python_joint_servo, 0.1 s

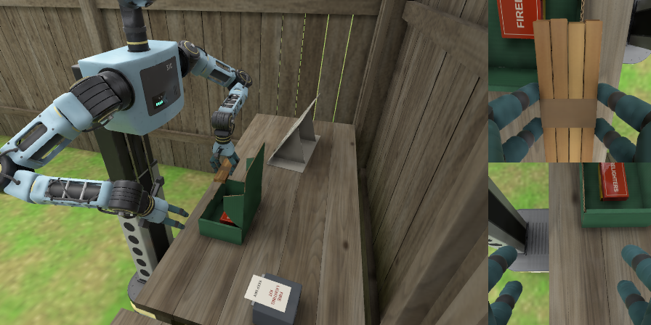R joints -54 43 28 136 82 -79 10, 230 -252 200, 0 57 -82, 100 0 0, 90, tips 19 -53 131, 19 53 131, -19 54 131, -19 -54 131. L joints 49 45 -92 130 48 -85 90, 269 113 143, 0 1 -100, -100 -5 0, 42, tips 19 28 131, 19 -30 131, -19 -30 131, -19 29 131. Torso joints 840. Base. Camera 653 -755 808, -27 79 -56, 95 32 -1
right.servo_j([-0.940, 0.752, 0.493, 2.374, 1.428, -1.381, 0.182])
right.gripper.move(0.090)
right.move_thumb(0.019, -0.053, 0.131)
right.move_index(0.019, 0.053, 0.131)
right.move_middle(-0.019, 0.054, 0.131)
right.move_ring(-0.019, -0.054, 0.131)
left.servo_j([0.855, 0.792, -1.606, 2.263, 0.837, -1.491, 1.563])
left.gripper.move(0.042)
left.move_thumb(0.019, 0.028, 0.131)
left.move_index(0.019, -0.030, 0.131)
left.move_middle(-0.019, -0.030, 0.131)
left.move_ring(-0.019, 0.029, 0.131)
torso.move(0.840)
base.move(0.000, 0.000, 0.000)

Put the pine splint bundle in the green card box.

right.servo_j([-0.940, 0.752, 0.493, 2.374, 1.429, -1.381, 0.181])
right.gripper.move(0.091)
right.move_thumb(0.019, -0.054, 0.131)
right.move_index(0.019, 0.054, 0.131)
right.move_ring(-0.019, -0.055, 0.131)
left.servo_j([0.888, 0.541, -1.569, 2.094, 0.892, -1.555, 1.592])
left.gripper.move(0.028)
left.move_thumb(0.019, 0.015, 0.128)
left.move_index(0.019, -0.011, 0.126)
left.move_middle(-0.019, -0.009, 0.125)
left.move_ring(-0.019, 0.008, 0.125)
